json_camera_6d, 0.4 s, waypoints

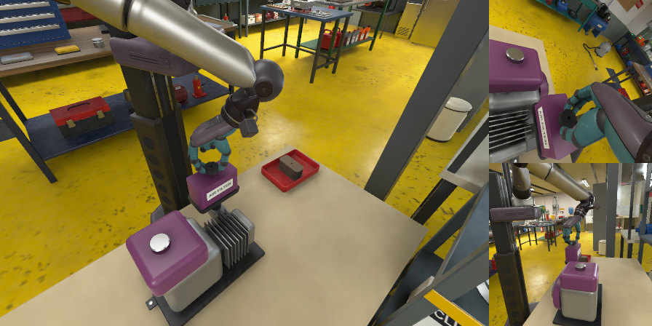R -81 9 574, -1 74 67, -100 -1 -1, 26, tips 13 24 124, 23 66 125, 6 65 125, -10 43 56, -22 42 51. Base. Camera 674, 1 -75 -67
{"arm": {"position": [-0.081, 0.009, 0.574], "rotation": [-0.001, 0.672, -0.741, -1.000, -0.010, -0.007], "gripper": 0.026, "thumb": [0.013, 0.024, 0.124], "index": [0.023, 0.066, 0.125], "middle": [0.006, 0.065, 0.125], "ring": [-0.010, 0.043, 0.056], "little": [-0.022, 0.042, 0.051]}, "base": [0.000, 0.000, 0.000]}

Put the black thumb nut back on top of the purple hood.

{"arm": {"position": [-0.079, 0.012, 0.572], "rotation": [0.012, 0.669, -0.743, -1.000, 0.002, -0.014], "gripper": 0.056, "thumb": [0.014, 0.010, 0.124], "index": [0.023, 0.082, 0.125], "middle": [0.006, 0.084, 0.125], "ring": [-0.010, 0.041, 0.060], "little": [-0.022, 0.041, 0.054]}, "base": [0.000, 0.000, 0.000]}
